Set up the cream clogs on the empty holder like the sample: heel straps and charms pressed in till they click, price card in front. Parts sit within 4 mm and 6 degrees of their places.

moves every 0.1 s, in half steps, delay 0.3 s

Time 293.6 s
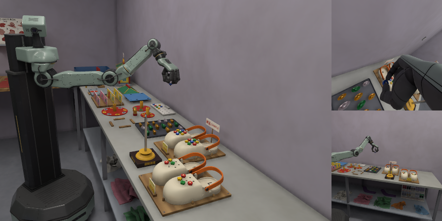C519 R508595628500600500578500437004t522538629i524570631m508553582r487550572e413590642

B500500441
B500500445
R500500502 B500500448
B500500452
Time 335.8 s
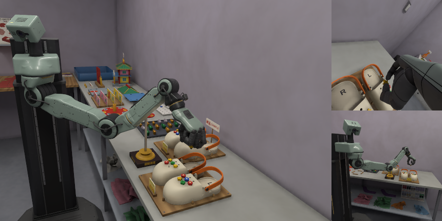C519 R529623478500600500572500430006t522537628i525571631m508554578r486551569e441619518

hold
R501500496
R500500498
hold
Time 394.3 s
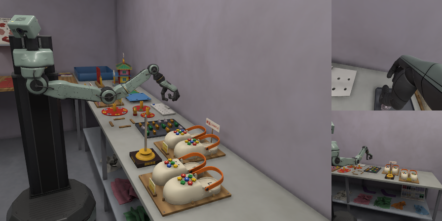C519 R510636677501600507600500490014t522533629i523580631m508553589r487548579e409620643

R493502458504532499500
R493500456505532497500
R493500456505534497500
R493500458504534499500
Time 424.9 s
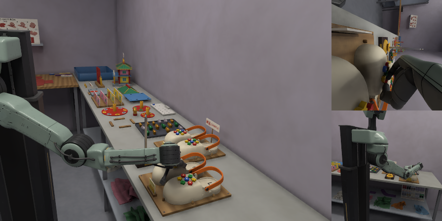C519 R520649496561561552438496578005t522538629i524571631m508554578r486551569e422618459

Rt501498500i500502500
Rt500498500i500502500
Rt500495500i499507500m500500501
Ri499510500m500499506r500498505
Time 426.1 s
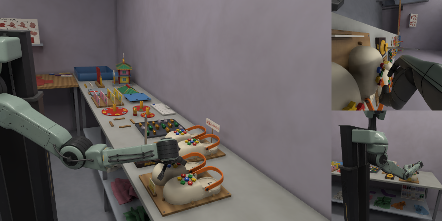C519 R517642495562562549441496580016t522533629i523584630m508552589r487549579e420623459

R443504472497518505500t500498500i500499500m500500501r500500501
R434506466496520507500t500500499i500498500m500500499r500500499
R430508463496522509500t500499500i500499500m500500501r500500501
R423508457498526510500m500500501r500499500
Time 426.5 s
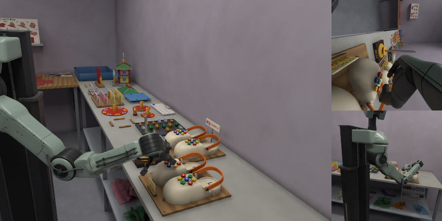C519 R505641488565566538452497588013t522534628i523581630m508552589r487548580e409636458

R415510456498528512500r500500501
R412512453497530514500t500501500i500499500
R414510453498528512500t500503499i500497499m500500497r500501497
R429510458498524510500t500500501i500499500m500501500r500500501
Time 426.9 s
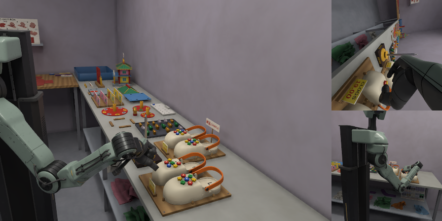C519 R488643478567571523471497596013t522534628i523580630m508552589r487548579e395649457

R445508468498518510500t500499501m500500501r500500501
R471504484499510506500i500501501
R491502494
R500502500500500502500
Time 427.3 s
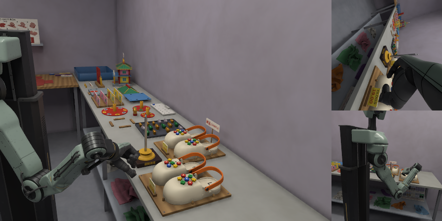C519 R472645469564576509490497599012t522535629i523579630m508552589r487548579e382657456

hold
hold
B498500500
B493500501
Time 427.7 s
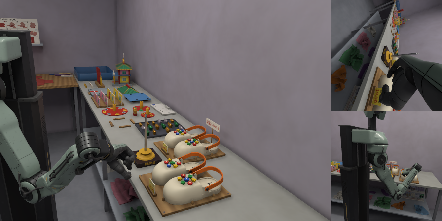C519 R470646468563577508492497600013t522534629i523579631m508552590r487549580e382658456

B487500501
B482500502
B477500503
B472500504
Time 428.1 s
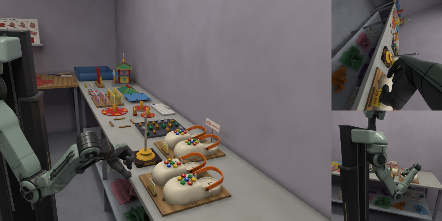C519 R470646471563577508491497600013t522534629i523579631m508552590r487549580e381657459

B467500504
B463500505
B458500506
B454500506
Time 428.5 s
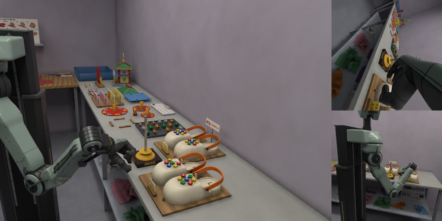C519 R468646484563577509490497599013t522534629i523579631m508552590r487549580e380657472

B451500506
B448500506
B445500507
B442499507
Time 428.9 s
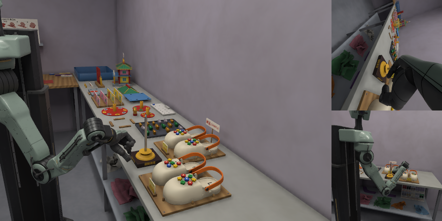C519 R465646507563577510489497599013t522534629i523579631m508552590r487549580e377657492

B440499508
B438500506
B437500506
B436499508
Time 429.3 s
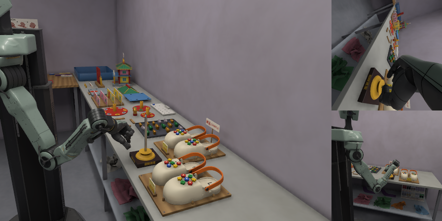C519 R460646535563577511486497599013t522534629i523579631m508552590r487549580e372657519

B435499508
B436500506
B437500506
B437499508
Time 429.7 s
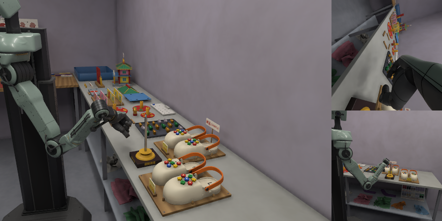C519 R454646567563577513484497599013t522534629i523579631m508552590r487549580e367657548

R500500498 B438499508
B441499506
B443500506
B446500505
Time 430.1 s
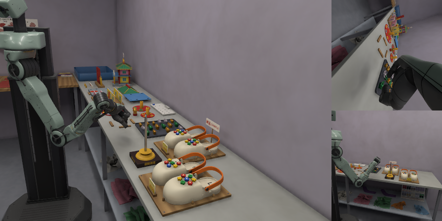C519 R447646597562577514482497598013t522534629i523579631m508552590r487549580e360657577

B449500506
B452499507
B456499506
B460500503
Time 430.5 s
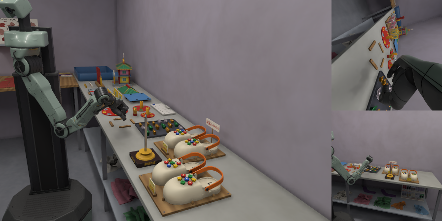C519 R441646623562577515480497598013t522534629i523579631m508552590r487549580e354657601

B464500502
B469500503
B474500503
B479500503
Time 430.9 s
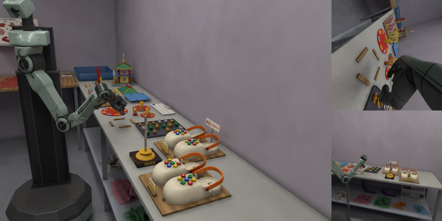C519 R436646643562577516479497598013t522534629i523579631m508552590r487549580e350657620

B484500503
B490500502
B495500501
B499500504
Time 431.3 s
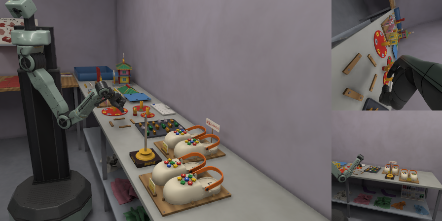C519 R433646654562577516478497597013t522534629i523579631m508552590r487549580e347657629

B500500513
B500500526
R499500504 B500500538
B500500547
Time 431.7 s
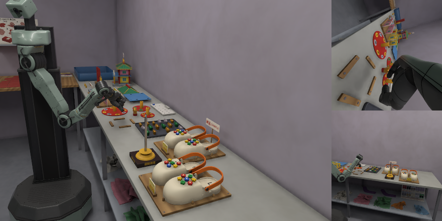C519 R433646657561577518476497597013t522534629i523579631m508552590r487549580e347657632

B500500553
B500500556
R500498502 B500500557
B500500555
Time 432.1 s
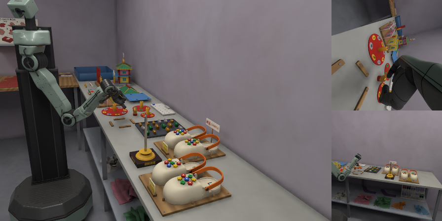C519 R432646677558577526463497593013t522534629i523579631m508552590r487549580e351657640

R500500500 B500500549
B500500540
R500500498 B500500530
B500500518
